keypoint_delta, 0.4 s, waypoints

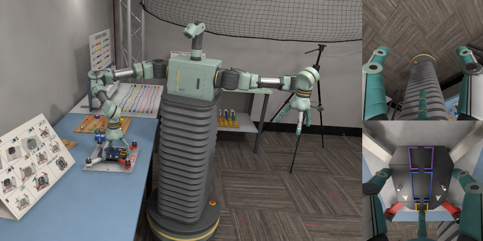R -313 766 1239, 0 100 0, 53 0 85, 132, tips 0 -77 146, 64 35 147, -63 34 147. L 583 506 1154, 0 100 0, -20 0 -98, 142, tips 0 82 147, 71 -41 147, -71 -41 147. Base. Camera 810, 3 41 91, 100 -6 0

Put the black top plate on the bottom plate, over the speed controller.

R500494499494501493506499510t500494500i507505500m492506500 L500500500498499500500500500
